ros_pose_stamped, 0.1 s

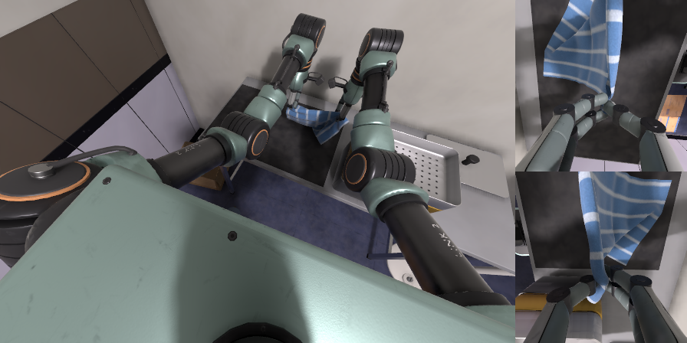R 653 -79 956, 0 0 -100, 100 0 0, 0, tips 0 -5 145, 12 3 146, -12 4 147. L 653 99 957, 3 0 -100, -100 -1 -3, 0, tips 0 11 143, 12 1 145, -12 4 144. Base. Camera 114 24 1426, 42 17 -89, 37 -93 0
right_pose: {position: {x: 0.6528, y: -0.0794, z: 0.9556}, orientation: {x: 0.705, y: 0.709, z: 0.000, w: 0.001}}
right_gripper: {position: 0.0000}
right_thumb: {thumb_x: 0.0000, thumb_y: -0.0047, thumb_z: 0.1450}
right_index: {index_x: 0.0115, index_y: 0.0027, index_z: 0.1459}
right_middle: {middle_x: -0.0115, middle_y: 0.0043, middle_z: 0.1471}
left_pose: {position: {x: 0.6527, y: 0.0994, z: 0.9565}, orientation: {x: -0.710, y: 0.704, z: -0.008, w: 0.010}}
left_gripper: {position: 0.0000}
left_thumb: {thumb_x: 0.0000, thumb_y: 0.0114, thumb_z: 0.1427}
left_index: {index_x: 0.0115, index_y: 0.0010, index_z: 0.1450}
left_middle: {middle_x: -0.0115, middle_y: 0.0043, middle_z: 0.1440}
base: {forward: 0.0000, left: 0.0000, turn_left: 0.000}

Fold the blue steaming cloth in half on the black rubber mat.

right_pose: {position: {x: 0.6640, y: -0.0800, z: 0.9855}, orientation: {x: 0.708, y: 0.705, z: 0.026, w: 0.026}}
right_thumb: {thumb_x: 0.0000, thumb_y: 0.0223, thumb_z: 0.1274}
right_index: {index_x: 0.0115, index_y: -0.0169, index_z: 0.1342}
right_middle: {middle_x: -0.0115, middle_y: -0.0196, middle_z: 0.1337}
left_pose: {position: {x: 0.6633, y: 0.0995, z: 0.9864}, orientation: {x: -0.707, y: 0.706, z: -0.030, w: 0.029}}
left_gripper: {position: 0.0002}
left_thumb: {thumb_x: 0.0000, thumb_y: -0.0086, thumb_z: 0.1313}
left_index: {index_x: 0.0115, index_y: 0.0189, index_z: 0.1343}
left_middle: {middle_x: -0.0115, middle_y: 0.0191, middle_z: 0.1346}
